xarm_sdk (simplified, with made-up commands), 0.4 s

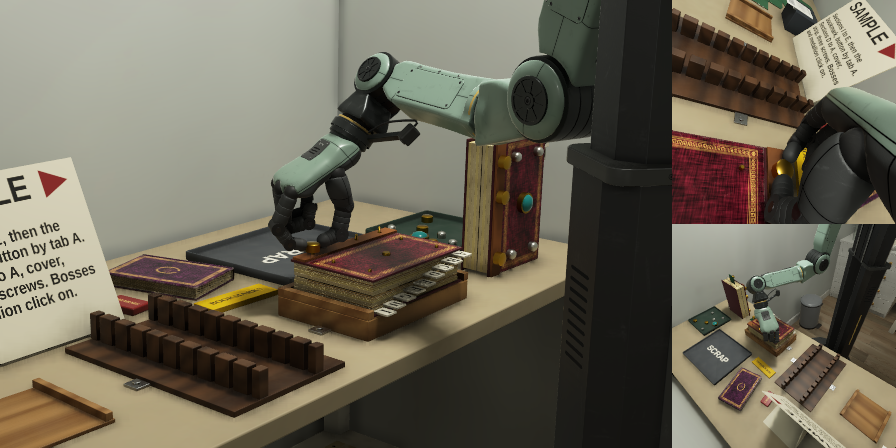R 437 294 91, 0 0 -100, -24 97 0, 6, tips 22 38 128, 24 73 130, 8 53 83, -13 49 74. Base. Camera -1068 545 535, 95 -18 -26, -18 -98 1
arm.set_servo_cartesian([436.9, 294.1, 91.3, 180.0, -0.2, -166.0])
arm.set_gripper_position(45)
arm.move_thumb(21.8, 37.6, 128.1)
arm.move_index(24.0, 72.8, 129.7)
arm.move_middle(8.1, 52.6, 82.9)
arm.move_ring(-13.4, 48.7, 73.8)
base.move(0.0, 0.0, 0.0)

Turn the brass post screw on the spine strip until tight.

arm.set_servo_cartesian([436.9, 292.4, 90.7, 180.1, 0.1, -200.3])
arm.set_gripper_position(0)
arm.move_thumb(23.6, 45.8, 125.2)
arm.move_index(24.9, 66.7, 126.9)
arm.move_middle(8.1, 52.6, 77.5)
arm.move_ring(-13.4, 50.1, 69.5)
base.move(0.1, 0.0, 0.0)
